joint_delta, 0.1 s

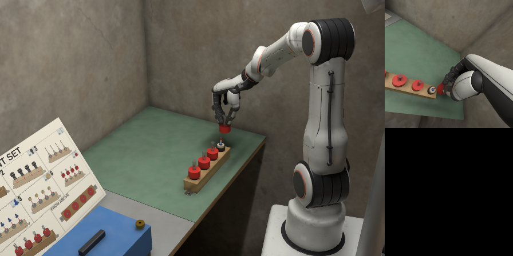R joints 62 4 119 33 35 -76, 398 -429 162, 2 -3 -100, 89 -46 3, 2, tips 21 53 177, 34 77 178, 9 76 178, -15 59 83, -31 58 75. Torso joints 568. Base. Camera 115 1012 959, 24 -84 -49, -96 -27 -1

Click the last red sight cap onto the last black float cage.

R482496522521478502498t501506499i499497499m500497499r500500500l501500500 B500500500
